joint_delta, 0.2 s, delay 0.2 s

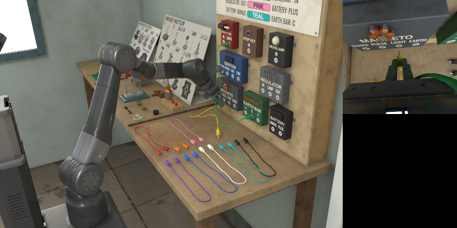R joints -23 38 67 -17 45 31, 729 160 902, 55 0 -83, 0 -100 0, 12. Torso joints 261. Base. Camera -46 -1096 1541, 36 83 -42, 91 -42 -6

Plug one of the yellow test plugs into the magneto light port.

R504512478505508491489 B500500500
